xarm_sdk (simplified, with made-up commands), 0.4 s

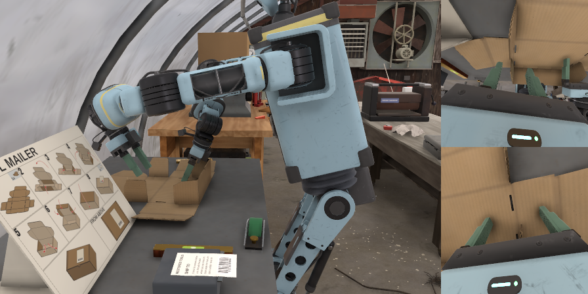R 398 -48 18, 41 4 -91, 9 -100 0, 100. L 472 198 110, -54 -2 -84, -11 -99 9, 50. Base. Camera 46 1244 446, 17 -96 -24, -98 -17 0
right.set_servo_cartesian([397.9, -48.1, 17.9, 180.0, -24.4, 5.2])
right.set_gripper_position(770)
left.set_servo_cartesian([472.1, 197.6, 110.4, 173.9, 32.2, -9.8])
left.set_gripper_position(386)
base.move(0.0, 0.0, 0.0)

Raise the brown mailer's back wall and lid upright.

right.set_servo_cartesian([394.6, -50.4, 5.0, 179.9, -25.3, 5.6])
right.set_gripper_position(771)
left.set_servo_cartesian([506.4, 211.3, 98.7, 179.9, 38.5, 3.5])
base.move(0.1, 0.0, 0.0)
